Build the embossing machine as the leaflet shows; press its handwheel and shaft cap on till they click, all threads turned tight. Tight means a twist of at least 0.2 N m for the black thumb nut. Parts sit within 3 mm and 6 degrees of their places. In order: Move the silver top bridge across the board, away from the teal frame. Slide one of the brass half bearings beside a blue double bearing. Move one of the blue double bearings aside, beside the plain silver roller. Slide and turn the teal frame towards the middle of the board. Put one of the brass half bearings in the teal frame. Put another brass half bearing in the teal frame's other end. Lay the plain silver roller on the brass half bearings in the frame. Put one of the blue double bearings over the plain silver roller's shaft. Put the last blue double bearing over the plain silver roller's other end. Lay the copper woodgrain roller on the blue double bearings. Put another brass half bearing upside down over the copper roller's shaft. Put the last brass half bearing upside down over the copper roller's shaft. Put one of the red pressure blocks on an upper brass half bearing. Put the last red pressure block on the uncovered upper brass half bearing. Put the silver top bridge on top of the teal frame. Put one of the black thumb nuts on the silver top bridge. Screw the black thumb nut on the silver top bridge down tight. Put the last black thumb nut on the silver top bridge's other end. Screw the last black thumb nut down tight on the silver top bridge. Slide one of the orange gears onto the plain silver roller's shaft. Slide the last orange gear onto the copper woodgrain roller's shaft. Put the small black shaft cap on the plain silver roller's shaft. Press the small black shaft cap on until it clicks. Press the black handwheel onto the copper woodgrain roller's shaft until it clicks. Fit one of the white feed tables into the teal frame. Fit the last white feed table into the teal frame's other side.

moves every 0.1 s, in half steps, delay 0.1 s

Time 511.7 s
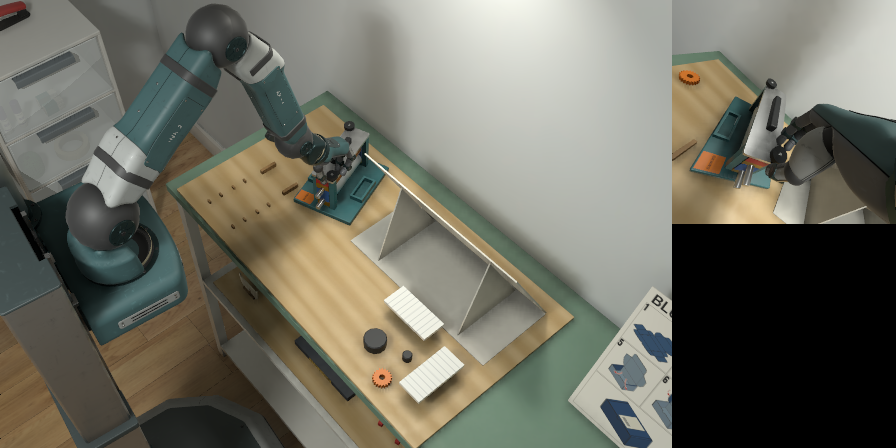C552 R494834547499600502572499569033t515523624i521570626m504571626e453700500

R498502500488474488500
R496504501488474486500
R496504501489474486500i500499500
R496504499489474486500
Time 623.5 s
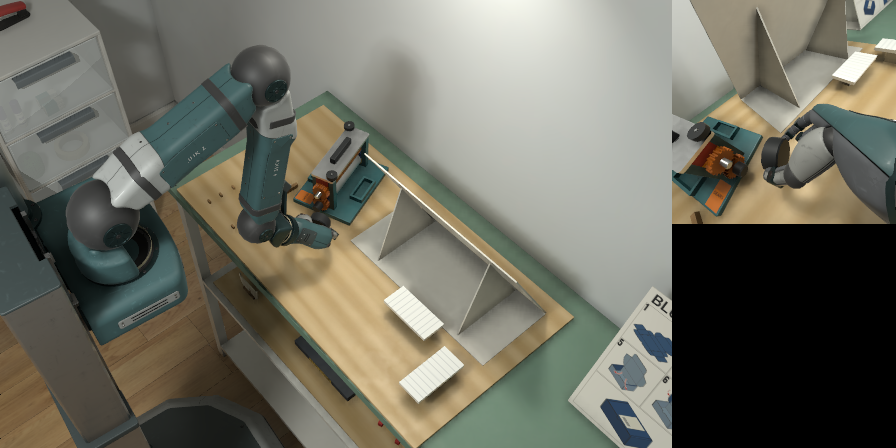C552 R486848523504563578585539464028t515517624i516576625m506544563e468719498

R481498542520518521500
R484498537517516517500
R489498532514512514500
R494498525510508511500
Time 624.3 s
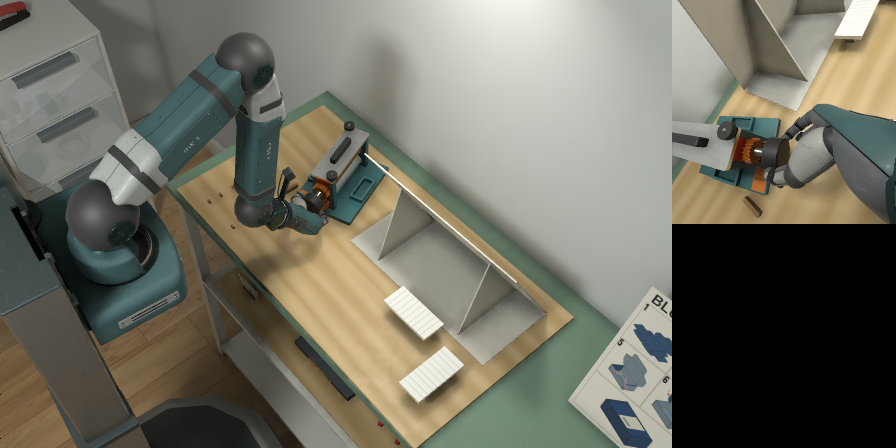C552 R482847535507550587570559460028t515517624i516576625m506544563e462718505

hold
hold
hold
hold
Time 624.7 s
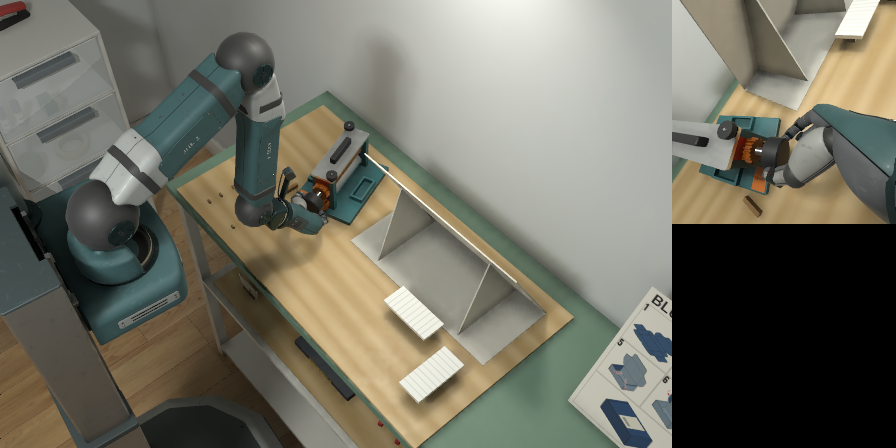C552 R482847535507550586570559460029t516517624i516576625m506545563e461718505

hold
R503500506502498498500
R504500512501496494500
R504500510501496496500
R503500506
R503498504
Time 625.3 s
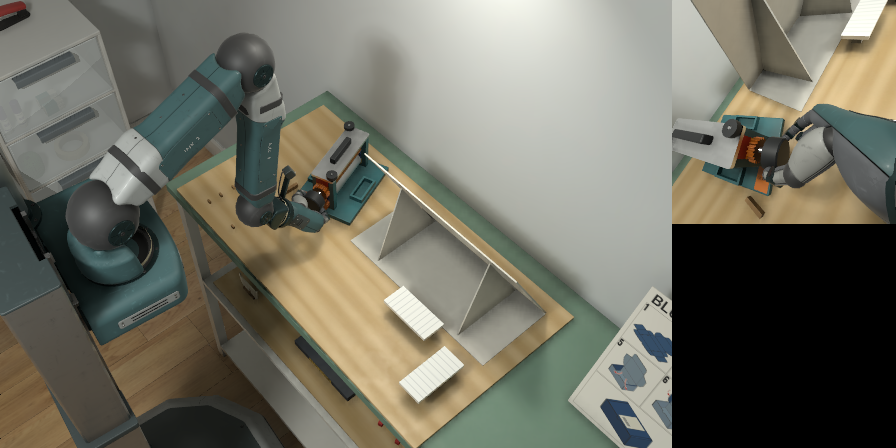C552 R483847537506549587572558462029t516517624i516576625m506545563e461719506

R500500502
R500502502
hold
R502500502
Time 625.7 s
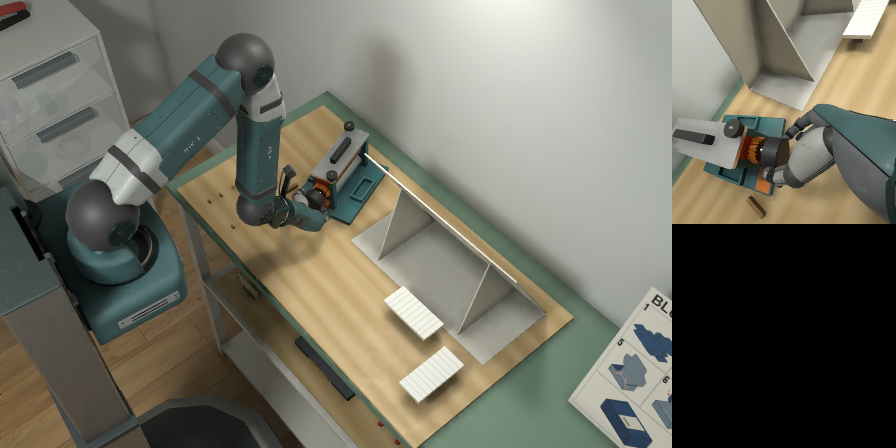C552 R483847537506549587572558462029t516517624i516576625m506545563e461719506

R503498504
R503498506
R503500504t500510498
R502500502
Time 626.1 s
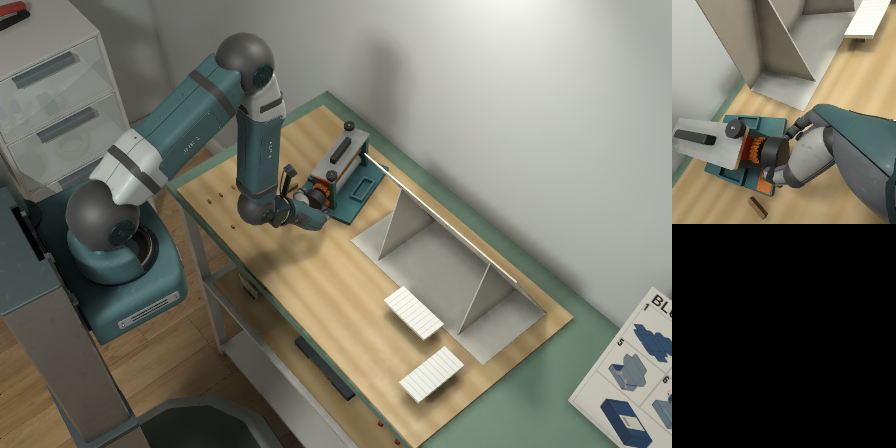C552 R483847538506549587572558462029t516517624i516576625m506545563e461719506

hold
hold
hold
hold
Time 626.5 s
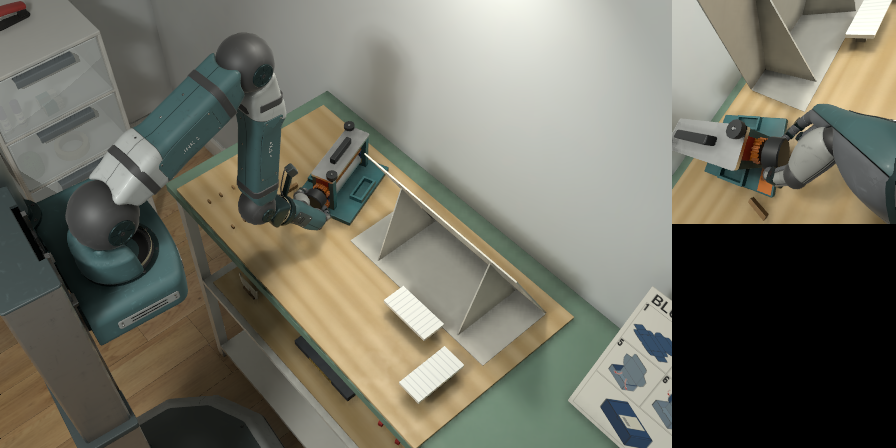C552 R484847538506549587572558462029t515517624i516576625m506545563e461719506

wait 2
R503500504500500502500t501519496i502481496m500499501
R503500508498500502500t502531492i503470491
R506500511t503534490i504466489
R506500511498500502500t503535490i504466489
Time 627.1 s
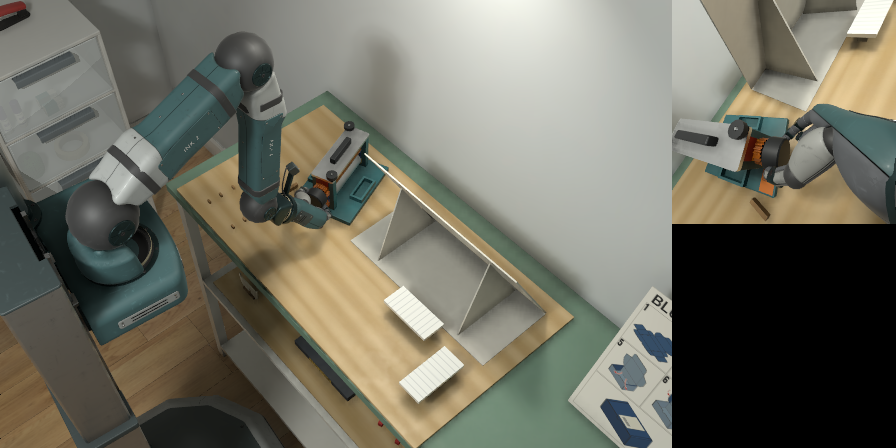C552 R484847539506549587572558462027t515518624i515575625m506544564e461719506

R506500511498500502500t503536489m500501499
R506500509
R506500511
R508502513
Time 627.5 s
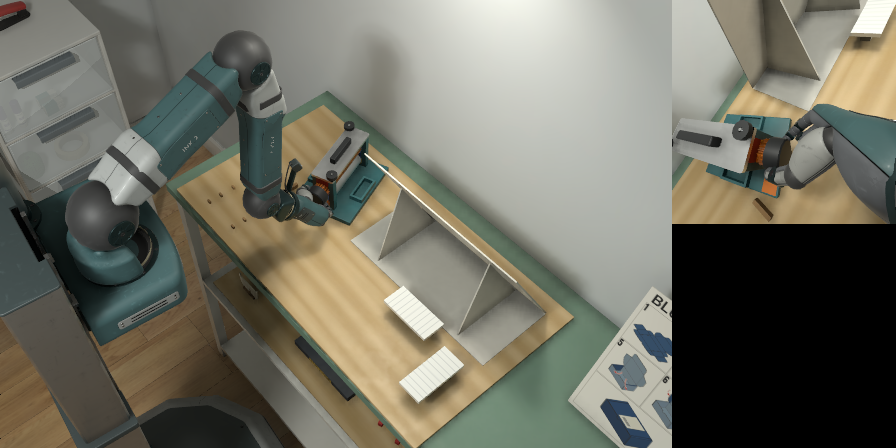C552 R485847541505550586571559462027t514518624i514574625m506545563e460718506

R508502513500500500500
R509502515
R509502515
hold
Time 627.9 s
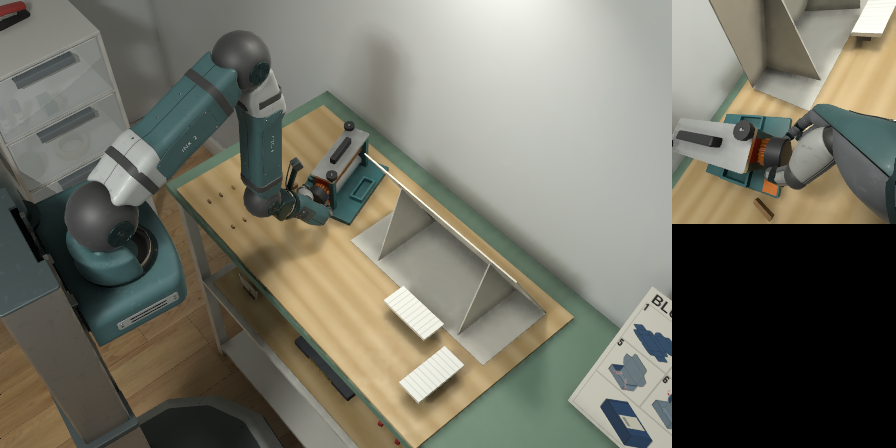C552 R485847541505550586571559461027t513518624i514574625m506545563e460717506

hold
R506502509
R503502504
R500502498
R495502495
hold
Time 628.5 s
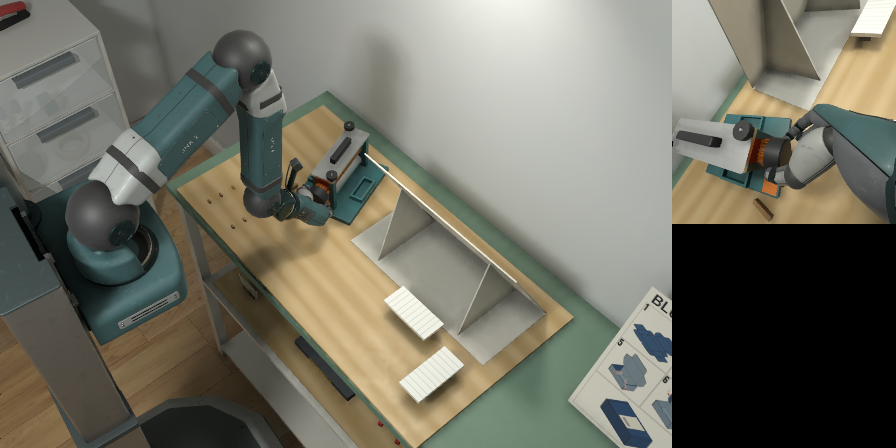C552 R485847541505550586571559461027t514518624i514574625m506545563e460717506

hold
hold
R497500496
R495500495
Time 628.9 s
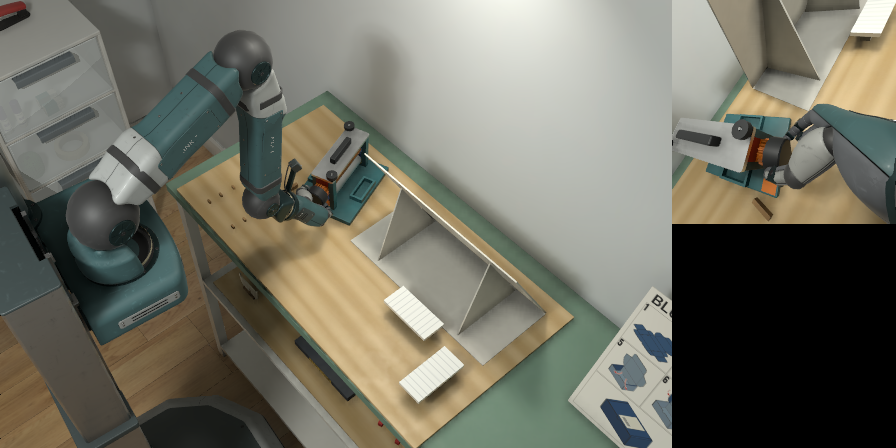C552 R485847540505550586571559462027t515518624i514574625m506545563e460718506

hold
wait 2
Rt501518496i503482496
Rt499500500i500499500
Rt500498500i500502500
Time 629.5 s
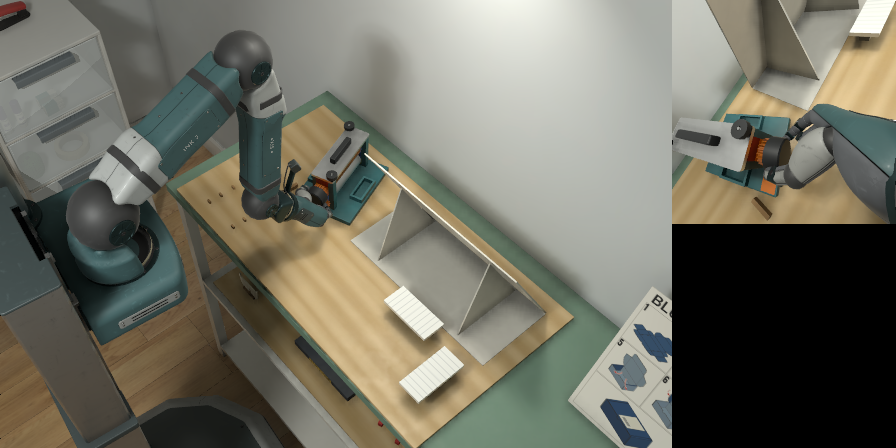C552 R484847540505550586571559462029t515517624i515576625m506545563e460718506

Rt500496500i499504500
Rt500492500i500507500m500499503
Ri500508500m500499506
Rt500497500i501503500
Rm500500506
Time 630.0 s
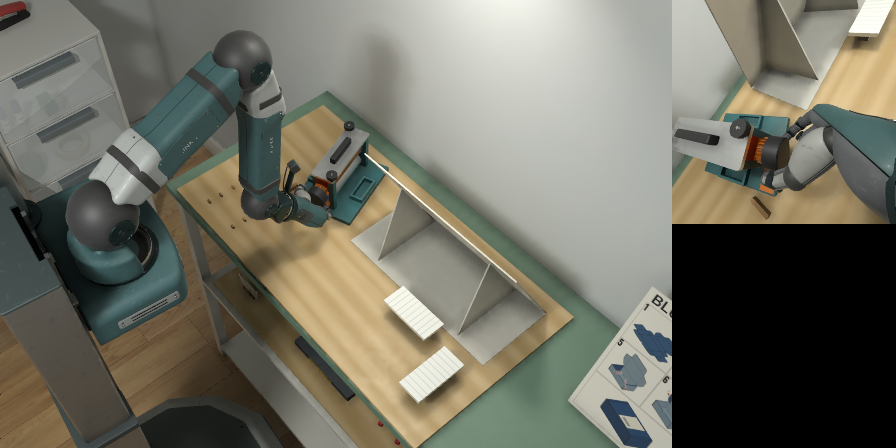C552 R484847540505550586571559462039t515510624i514583625m506544566e460718506

Rt500501500m500500505
Rt500501500m500499505
hold
hold
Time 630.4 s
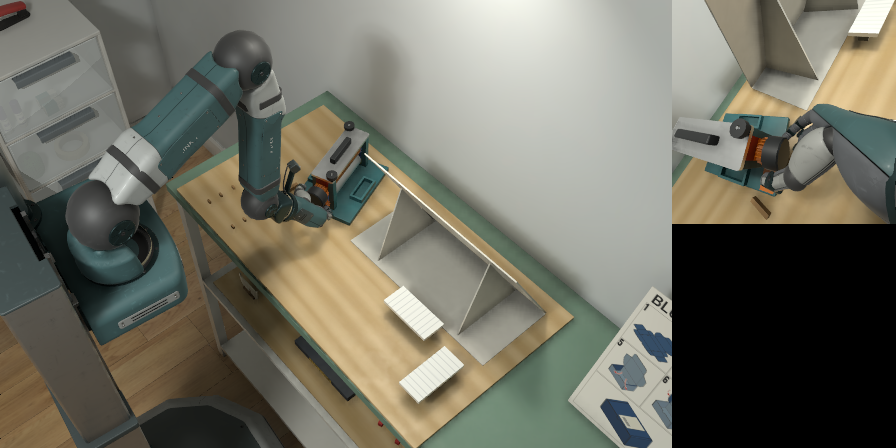C552 R484847540505550586571559462038t515510624i515583625m506543573e460718506

R494500489
R488500478500502500500
R485500472
R488500474500502500500
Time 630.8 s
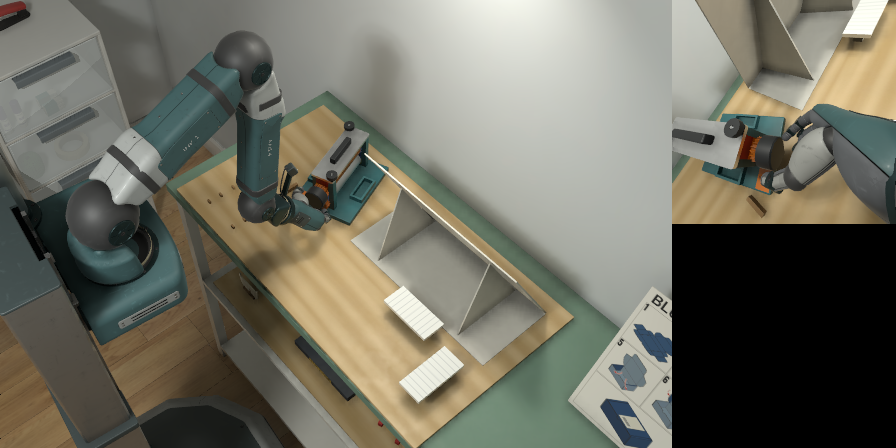C552 R483847537506550586571559461038t515510624i515583625m506543574e461718506

R491500483
hold
hold
hold
Rt500499500i500502500m500501501
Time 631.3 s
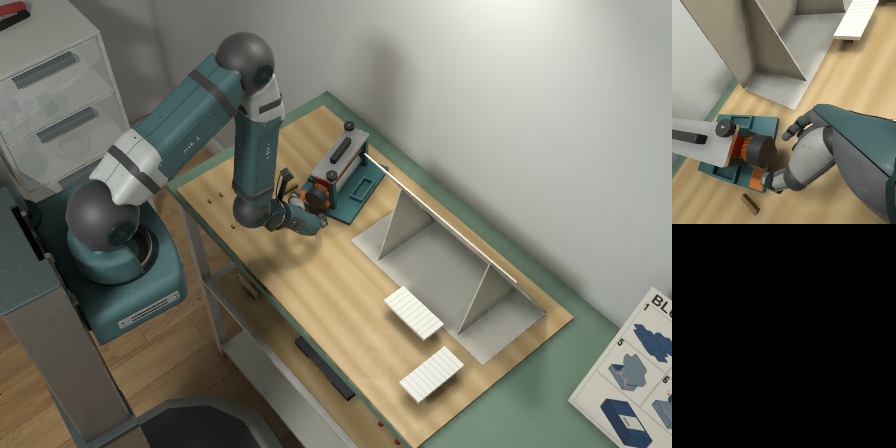C552 R481847534506550586571559460038t515510624i515583625m506543574e461718505

Rt500488501i501515498m499505513
Rt499473496i503531491m498525533
Rt499463487i505535487m498564537
Rt500467482i505531484m499577519
Rm500556501
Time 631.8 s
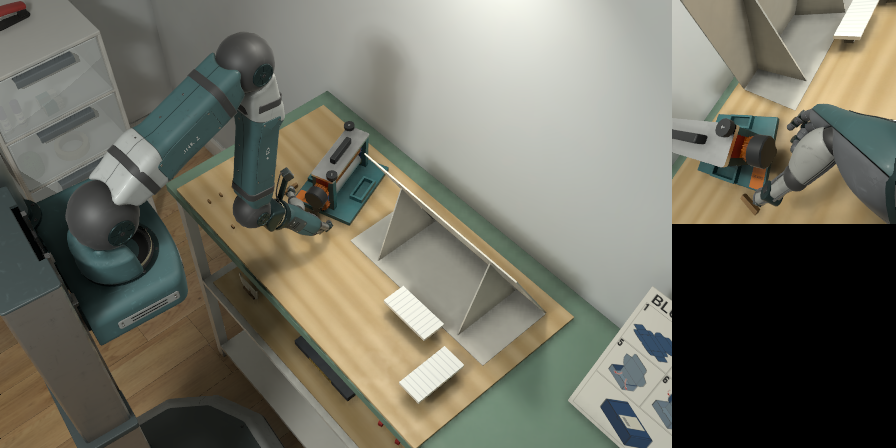C552 R481847534506550586571559460091t514484621i518612618m504569610e461718506

Rt501491491m500527493
Rt501497497m500511495
hold
R505500493497498496500t500504505i500495505m500497504
